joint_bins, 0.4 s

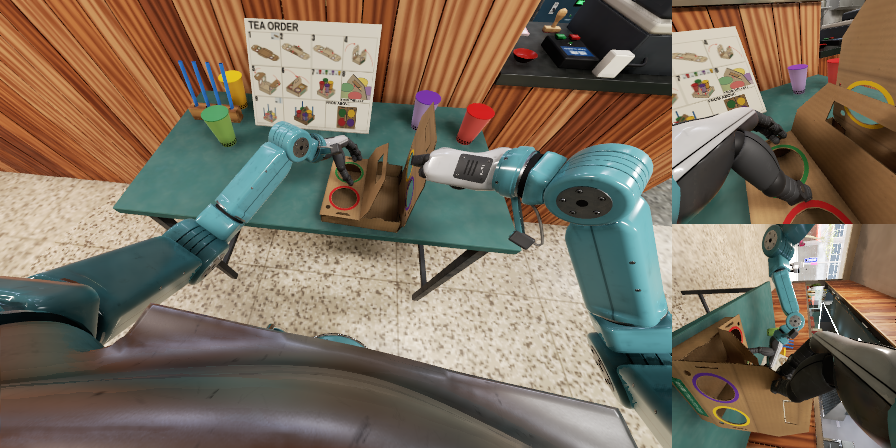R joints 36 34 -24 132 55 -67 -49, 480 -95 221, 71 16 -68, -5 98 18, 0, tips 15 39 124, 21 49 125, 6 51 125. L joints 42 14 -30 86 37 -60 36, 602 53 70, -1 -55 -84, -100 6 -2, 78, tips 15 0 124, 21 -93 125, 4 -94 125. Torso joints 274. Base. Camera 146 13 533, 50 10 -86, 20 -98 0

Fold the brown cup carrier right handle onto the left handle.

98 106 129 116 129 176 116 0 128 128 128 128 128 128 128 128 128 128 128 128 128 128 128 128 206 128 128 128 128 128 128 128 128 128 128 128 128 128
